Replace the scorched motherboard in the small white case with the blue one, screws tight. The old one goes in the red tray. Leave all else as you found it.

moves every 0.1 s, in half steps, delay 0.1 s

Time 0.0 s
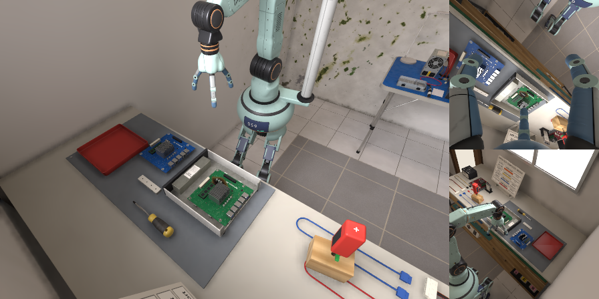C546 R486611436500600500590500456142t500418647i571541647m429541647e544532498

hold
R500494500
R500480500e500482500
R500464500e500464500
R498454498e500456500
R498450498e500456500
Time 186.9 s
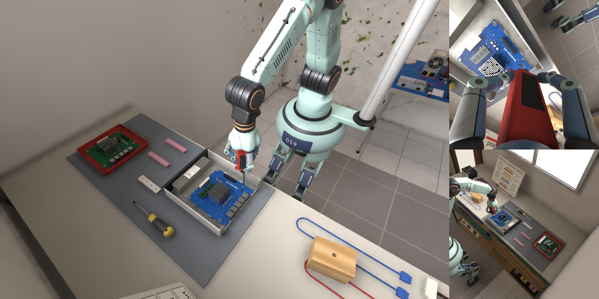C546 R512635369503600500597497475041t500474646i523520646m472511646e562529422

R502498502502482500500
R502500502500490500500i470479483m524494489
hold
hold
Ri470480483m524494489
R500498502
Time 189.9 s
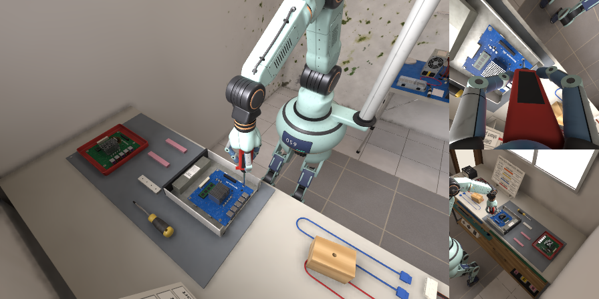C546 R512635369503600499591497459042t500474646i530514647m479517646e563529423

R502498502502518498500t502516493
R502498502502522498500t502516493i464490482
R502498500502522498500t502516493i464489482
R500498500500522498500t502516493
R502498500500520500500t502516493
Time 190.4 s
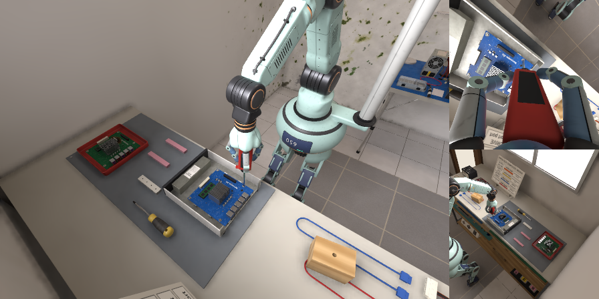C546 R512635369503600499584497447042t500474646i529515647m478516646e563529422

R502498500500520500500t502516493i464490482m520485489
R502498500502522498500t502517493
Rt502517493m520486490
R500498500500506498500t502517493
Rt502516493
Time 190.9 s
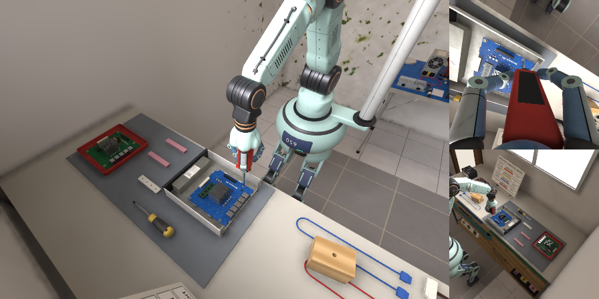C546 R512635369503600499577497436041t500474646i529516647m477515646e563529423

R502498500500504500500t502516493
Rt502516493
R500498500500504498500t502516493
Rt502516493m521486489
Rt502516493
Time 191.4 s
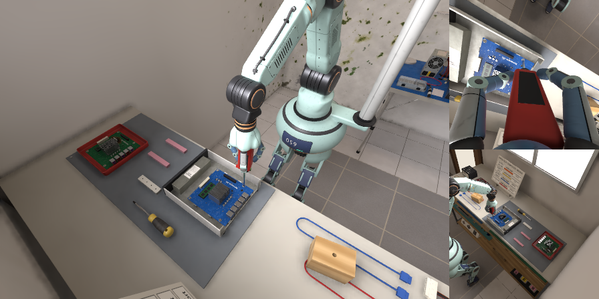C546 R512635369503600499576497435042t500474646i529516647m477516646e563529423

R502496500t502516493i464489482
R502494500t502516493
Rt502516493
Rt502516493i464490482
Rt502516493
Rt502516493
Rt502516493
R500498500t502516493
R500504500t502516493
R502508502t502516493
R502512502500504498500t502516493
R502514500t502516493
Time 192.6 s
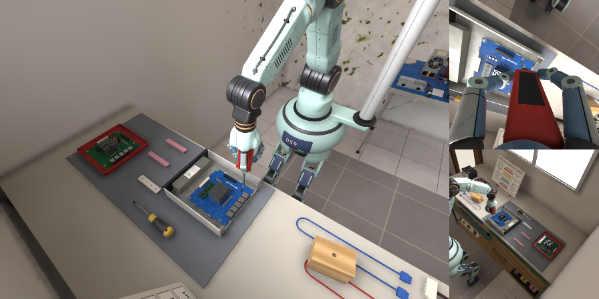C546 R512635369503600499576497435041t500474645i528516646m477515646e563529423

R502516500t502516493
Rt502516493
Rt500519492i470483486m523484487
R500516500
hold
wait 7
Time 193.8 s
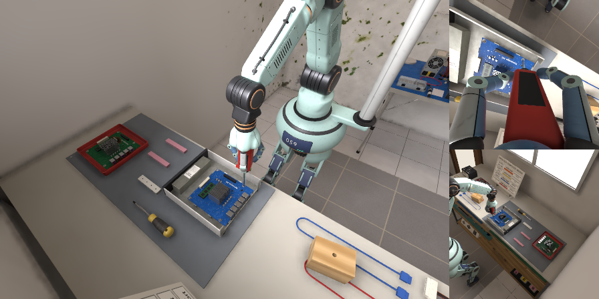C546 R512636369503600498575497434041t500474645i529515646m478515645e562529422

hold
hold
hold
Ri466488485m520481488
hold
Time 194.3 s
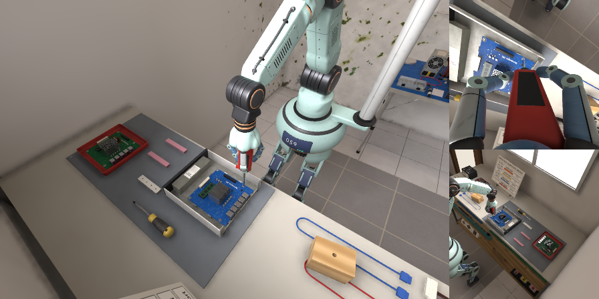C546 R512636369503600498576496435041t500474645i531513646m479517645e562529423

hold
hold
Ri466488485m519480488
hold
hold
hold
Ri466489485m519480488
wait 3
Ri465490485m518479488
hold
hold
R502510502502498498500
R502504502502490498500
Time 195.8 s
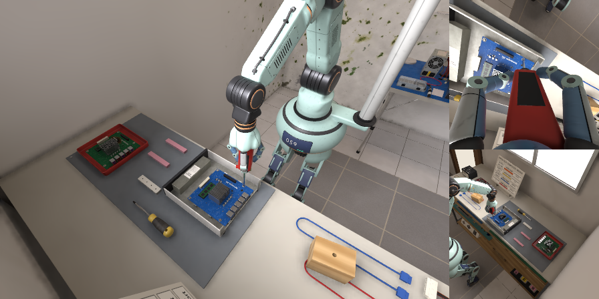C546 R512636369503600498577497436041t500474645i530514646m479516645e562529423

R502500502502486498500
R500496502502486498500
R500494502500486498500
R500494500500484500500i469487485m522483487
R500494500500484500500
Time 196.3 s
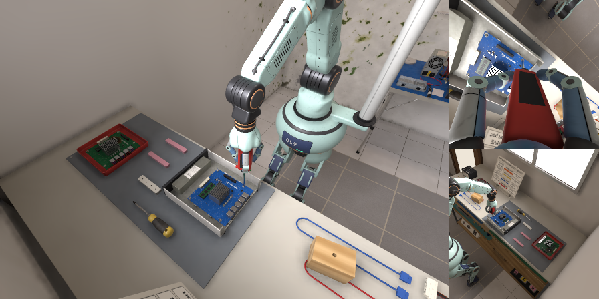C546 R512635369503600499586497449041t500474646i527517647m475512646e562529422

R500494500500486500500i472485486m525486487
R500494500500492500500i474484486m527488486
hold
Rt500520491i475482487m528489486
R500500500500500500500
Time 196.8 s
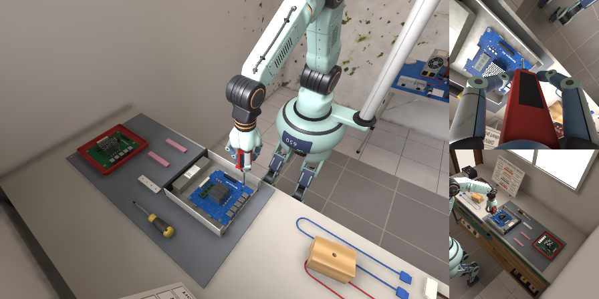C546 R512635369503600500590497456041t500474646i525518646m473511646e563529422

R500500500500498500500i475481486m528490486
R500494500
R500490500
hold
Ri474481486m528490486
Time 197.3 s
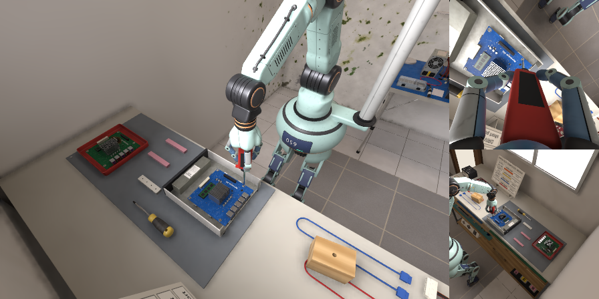C546 R512634369503600500590497457041t500473646i527516647m475513646e563529423

hold
hold
R500486502
R500474502
R500460500
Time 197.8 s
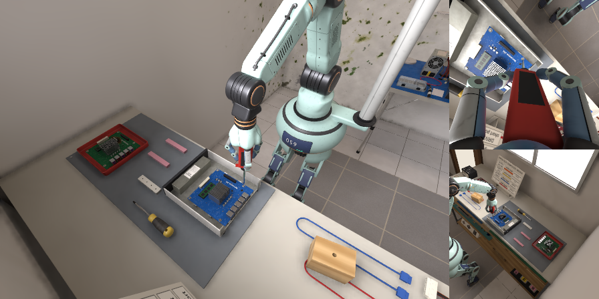C546 R512632369503600500590497457041t500474646i528515647m476514646e563528423

R500446498i472481485m526489487
R508436491500510500500
R515436482500520500500
R526458468500528500500
R536484458500534500500
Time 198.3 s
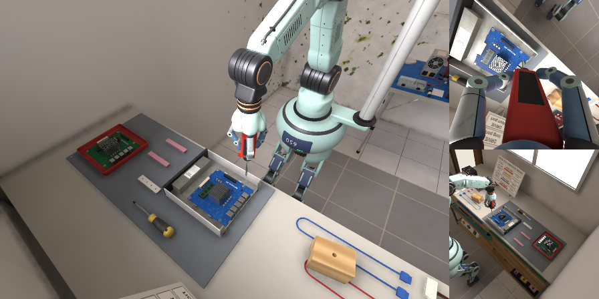C546 R515617366503600499585497448041t500473646i529515647m477514646e567526427

R539498454500536500500
R539500454500536498500
R539498454500536498500
R541498455500538500500
R541498455500536500500
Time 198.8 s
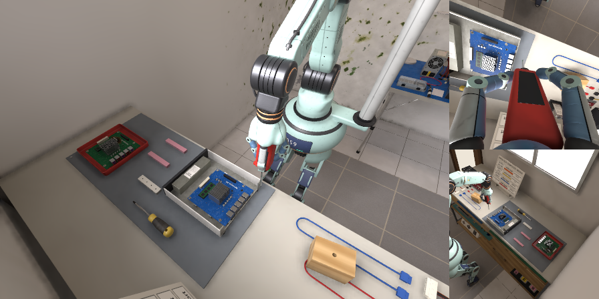C546 R525616353502600499562498422041t500473646i529515647m477514645e569527423

R539498454500536500500
R539500454498536500500i472481485m525490487
R539498454498536500500
R541498455500538498500
R539498454500538498500
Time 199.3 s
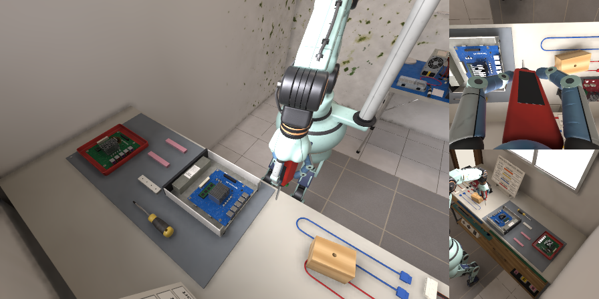C546 R536616340501600498531498405041t500474646i529514647m477515645e571529417

R539500454498536500500
R541498453498536500500
R541498455498538500500
R539498454500538500500
R539498454500538498500
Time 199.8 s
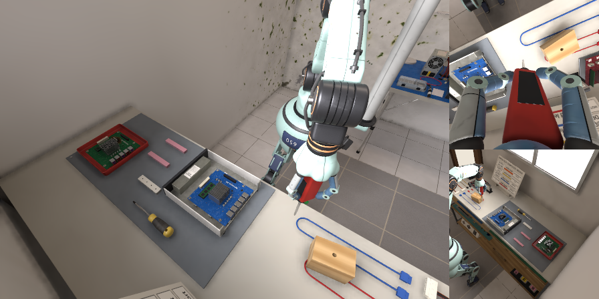C546 R547616328501600498495498400041t500474646i530514647m478515645e572532409

R541500455498536498500
R541500455498536500500
R539498454498536500500
R539498456498536498500
R539498454500538498500
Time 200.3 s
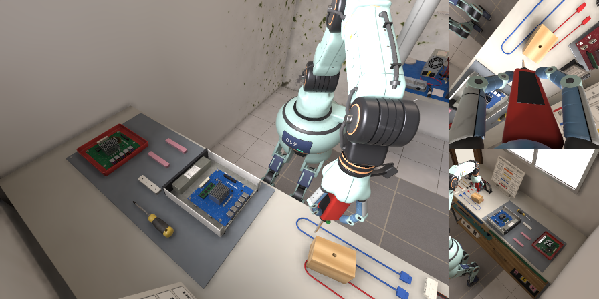C546 R558616314501600497461498408041t500474646i530514647m478515645e575538400

R539500454500536500500
R539502454498534500500
R531512465498520500500
R520520477498506500500
R510516490
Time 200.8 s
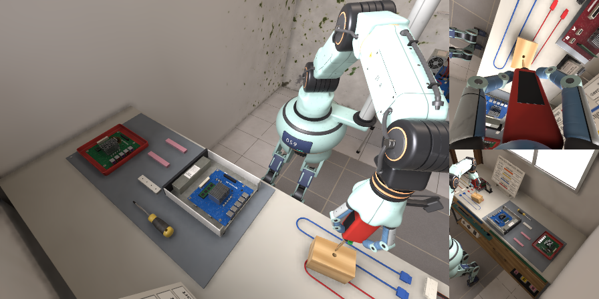C546 R568619303500600497437498422041t500474646i530514647m478515645e579546390

hold
hold
Ri470482485m524489488
hold
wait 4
R499504504
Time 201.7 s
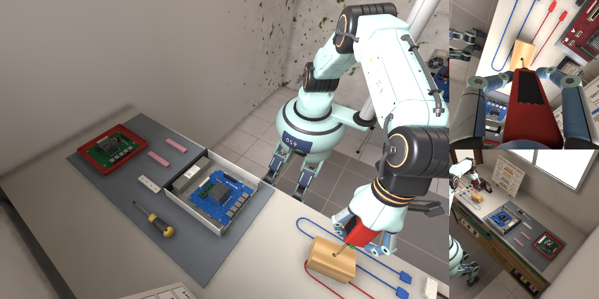C546 R568620302500600496438497422041t500474646i530514647m478515645e579546390

R499510506
R499514504
R500520502
R500532502
R500542500
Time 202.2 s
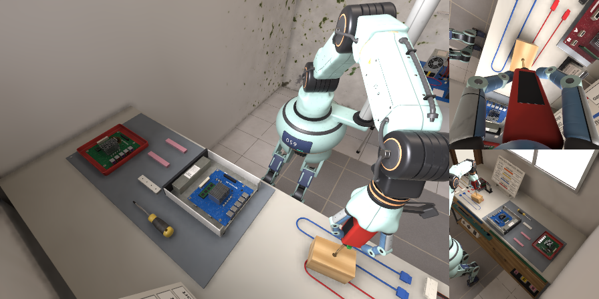C546 R568624303500600496438497422041t500474646i530514647m478515645e579546390

R502548500
R502550502
R500538502
R500524500i470483484
R500512500
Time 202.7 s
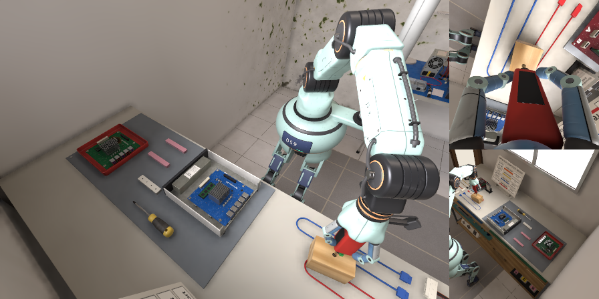C546 R568636303500600496438497422041t500474646i530514647m478515645e578548388

R500506500
hold
hold
hold
R500500502t500510496i484491494m513494495
Rt500501500i499500500m501500500
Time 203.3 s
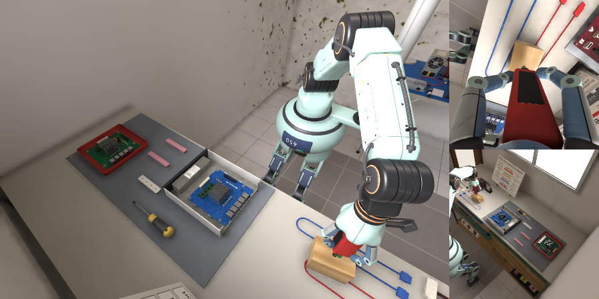C546 R568638303500600496438497422041t500474646i530514647m478515645e578549387

R500498500t500498500i502501500m498501500
Rt500496500i503502500m497502500
Rt500489500i507505499m491505500
Rt500476500i517512499m480511500
Rt500480500i512509499m482509500
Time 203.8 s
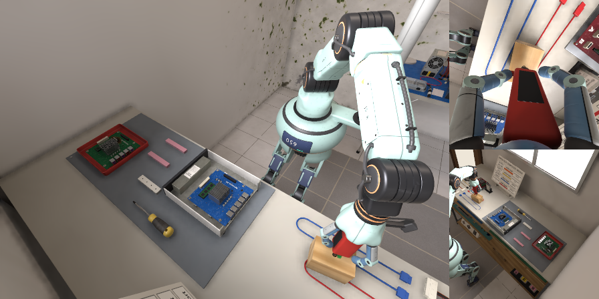C546 R568638303500600496438497422056t500465646i535518647m472518646e578549387

Rt500488500i507506499m488506500
Ri501501500m495502500
Ri499500500
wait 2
R500498500
R500494500
R500494500
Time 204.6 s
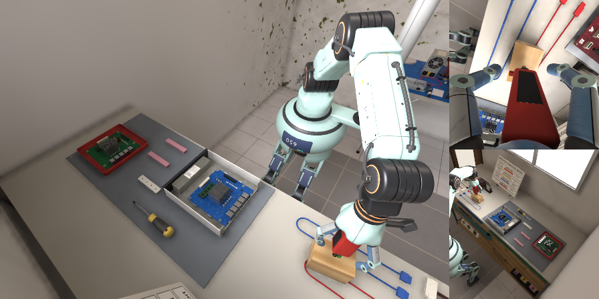C546 R568638303500600496438497422086t500449646i544525647m456526646e578549387

hold
hold
R500482500
R500462500
R500442500
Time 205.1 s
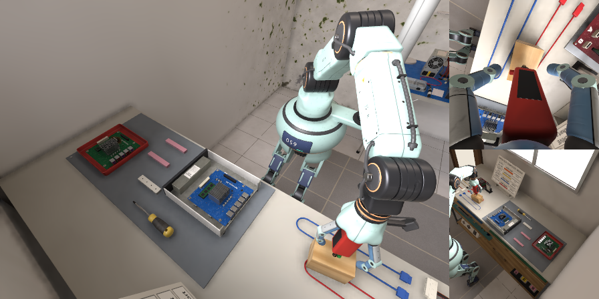C546 R568636303500600496438497422086t500449646i544525647m456526646e578548388

R500426498
R500420498
R502422498
R520428491
R540442481
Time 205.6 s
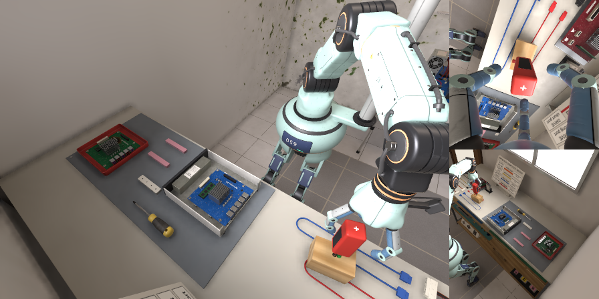C546 R568616303500600496438497422086t500449646i544525647m456526646e579545391

R562468471
R578486465
R580490464
R575484467
R562484473
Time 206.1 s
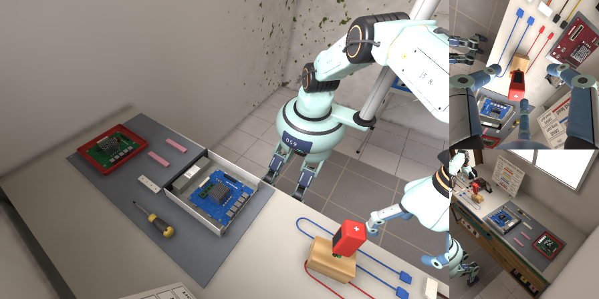C546 R585607295500600496437497422086t500449646i544525647m456526646e587551384

R546486480
R525492488
hold
hold
hold
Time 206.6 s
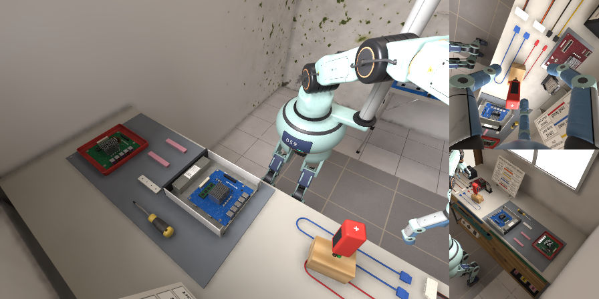C546 R595604291500600496437497422086t500449646i544525647m456526646e592559378

hold
hold
hold
hold
hold
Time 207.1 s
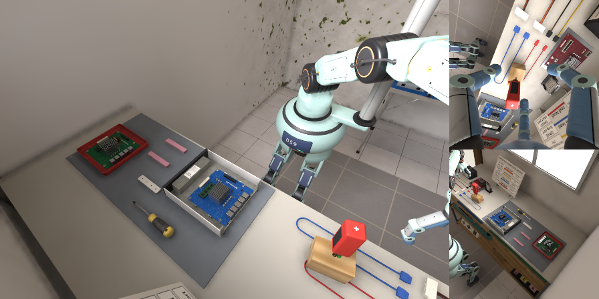C546 R595604291500600496438497422086t500449646i544525647m456526646e592559378

hold
hold
hold
hold
hold
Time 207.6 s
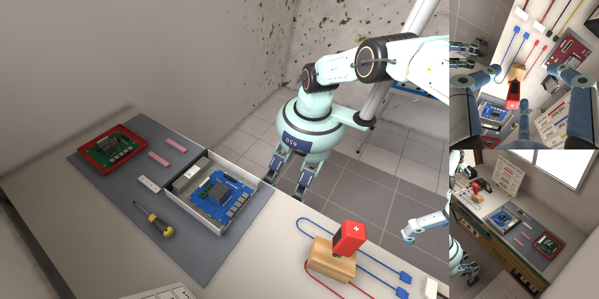C546 R595604291500600496438497422086t500449646i544525647m456526646e592559378

done
